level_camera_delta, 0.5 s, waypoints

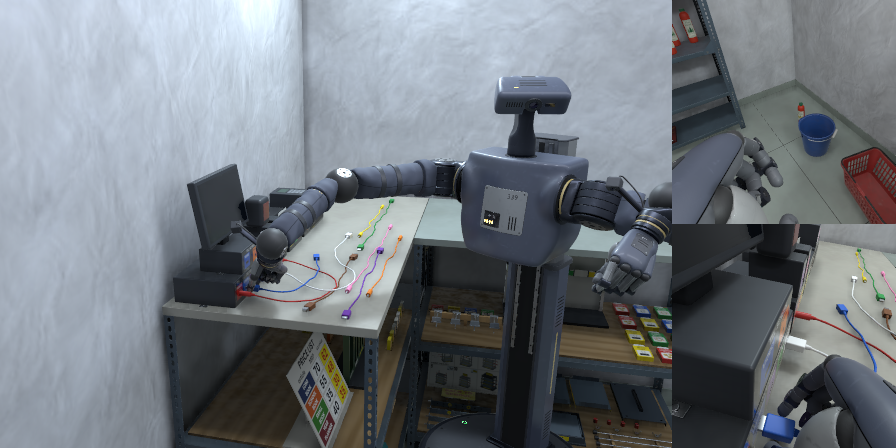R -217 599 1447, -45 88 17, 32 -3 95, 14, tips 14 27 124, 15 68 125, 6 44 71, -10 40 63, -22 39 57. L 490 443 1049, -45 86 22, 43 0 90, 15, tips 17 -26 106, 17 -68 108, 7 -44 74, -10 -40 66, -21 -39 60. Base. Camera 636, 0 29 96, 100 0 0

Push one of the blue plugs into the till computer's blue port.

R527504496498502503499t500500500i500499500m500500504r500500503l500500502 L500500501t500500500i500500500m500500500r500500500l500500500 B500500500
